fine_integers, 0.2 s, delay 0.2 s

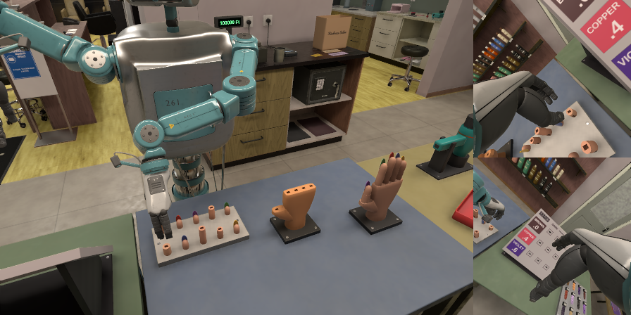R 375 -426 1157, 0 0 -100, 100 0 0, 96, tips 15 -12 123, 21 106 124, 4 106 125. L 531 -163 911, -1 0 -100, -100 1 1, 29, tips 15 -25 124, 21 -69 126, 4 -69 125. Base. Camera 1043 -162 1431, -78 30 -56, 36 93 -1
37499,-42573,115658,22206,22219,-9,9600,1503,-1200,12308,2122,10561,12426,404,10631,12533,53073,-16319,91089,22121,-22279,-109,2922,1483,-2472,12412,2100,-6909,12564,425,-6878,12527,0,0,0

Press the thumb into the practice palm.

37497,-42563,115666,22205,22220,-4,9600,1500,-1198,12309,2123,10560,12426,403,10630,12534,53128,-16332,90133,22125,-22277,-10,2920,1537,-2397,12448,2097,-6925,12511,425,-6897,12534,5,-4,0
